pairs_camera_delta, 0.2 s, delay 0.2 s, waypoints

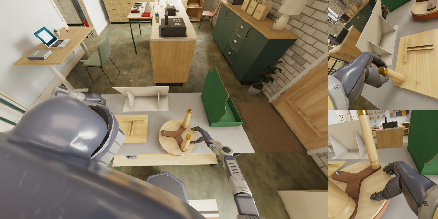R 207 189 790, -68 24 70, 16 -88 45, 86, tips 25 -3 125, 21 98 126, 4 98 125, -13 100 122, -28 99 105. L -460 -17 794, 1 57 82, -79 51 -35, 19, tips 15 -30 124, 24 -64 125, 7 -64 125, -10 -42 57, -22 -42 51. Base. Head 32 54. Camera 829, -1 -58 -82

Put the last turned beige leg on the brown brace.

R: position x=-3 y=+4 z=+3 rotation rx=+0.5 ry=+0.3 rz=-0.1 grip=-1 thumb thumb_x=-10 thumb_y=-1 thumb_z=+0 index index_x=+0 index_y=-1 index_z=+0 middle middle_x=+0 middle_y=+0 middle_z=+0 ring ring_x=+0 ring_y=-1 ring_z=+0 little little_x=+0 little_y=+0 little_z=+0 | L: position x=+0 y=-17 z=-24 rotation rx=+0.0 ry=+0.0 rz=+0.2 grip=-15 thumb thumb_x=+2 thumb_y=-24 thumb_z=-9 index index_x=-2 index_y=+14 index_z=-5 middle middle_x=-1 middle_y=+14 middle_z=-6 ring ring_x=+0 ring_y=-2 ring_z=-1 little little_x=+0 little_y=+0 little_z=+0 | base forward=+0 left=+0 turn_left=+0.0 | head pan=-0.1 tilt=+0.0
